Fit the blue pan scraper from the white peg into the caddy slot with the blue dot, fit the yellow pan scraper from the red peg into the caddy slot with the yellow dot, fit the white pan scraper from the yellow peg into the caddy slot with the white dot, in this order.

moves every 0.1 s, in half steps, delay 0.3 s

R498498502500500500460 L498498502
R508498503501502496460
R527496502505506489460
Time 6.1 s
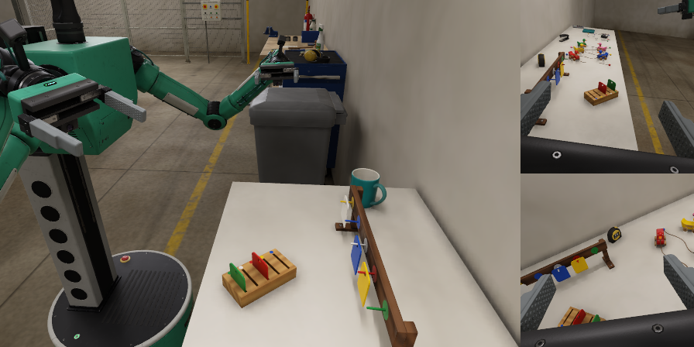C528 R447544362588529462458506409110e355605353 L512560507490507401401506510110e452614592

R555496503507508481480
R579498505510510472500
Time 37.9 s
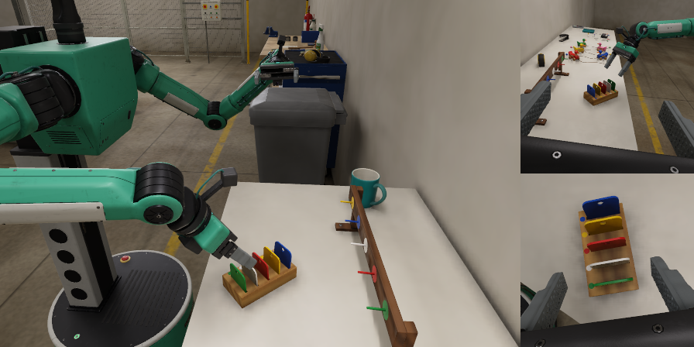C528 R487608375549580535559500419085e368555340 L512560507490507401401506510110e452614593

hold
hold
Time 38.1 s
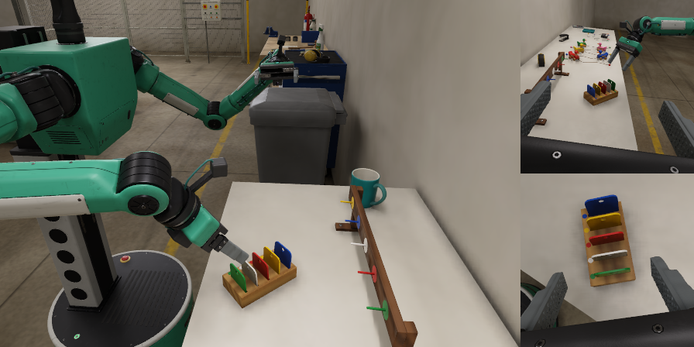C528 R485603373549580535559500419085e364555340 L512560507490507401401506510110e452614593

hold
hold
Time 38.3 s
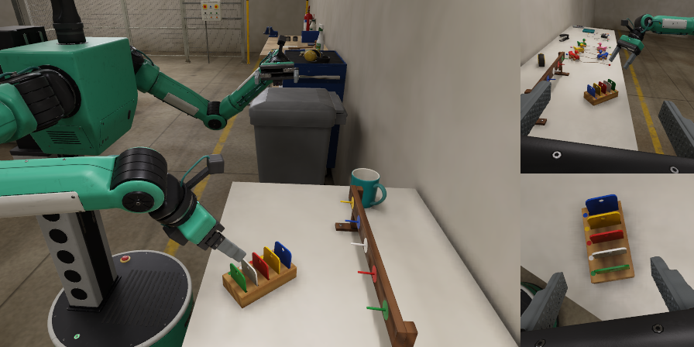C528 R484602372549580535559500419085e364555340 L512560507490507401401506510110e452614593

hold
hold
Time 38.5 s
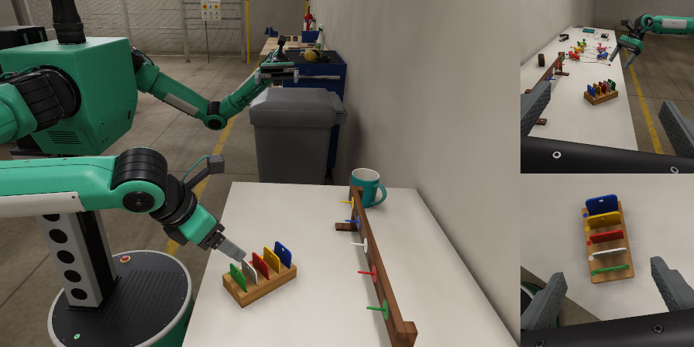C528 R484602372549580535559500419085e364555340 L512560507490507401401506510110e452614593

hold
hold
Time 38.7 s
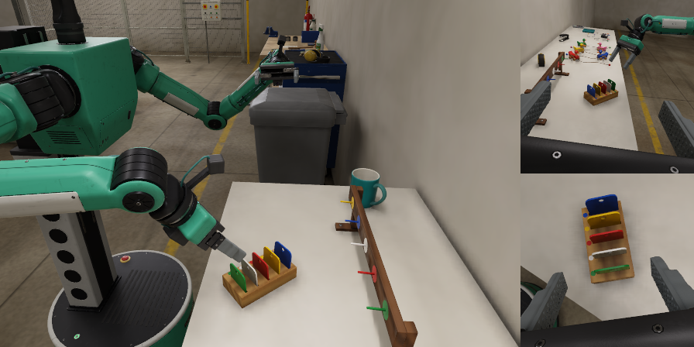C528 R484602372549580535559500419085e364555340 L512560507490507401401506510110e452614593

hold
hold
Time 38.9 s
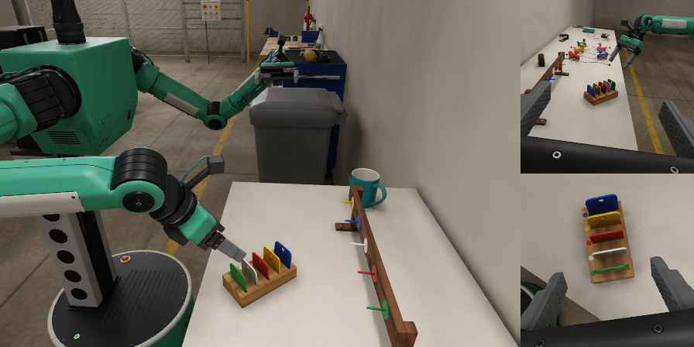C528 R484602372549580535559500419085e364555340 L512560507490507401401506510110e452614593

hold
